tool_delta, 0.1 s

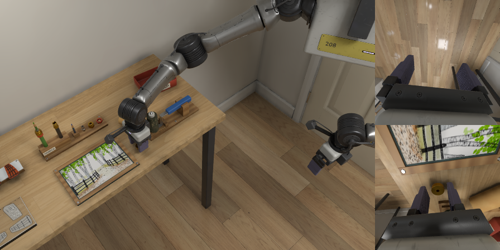R -200 1081 786, -1 100 -1, -68 0 74, 40. L 416 1005 648, -16 99 3, 82 11 56, 94. Base. Camera 1108, -2 78 63, 100 2 0

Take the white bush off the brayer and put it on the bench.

R498502464502515497500 L500500500 B500500500
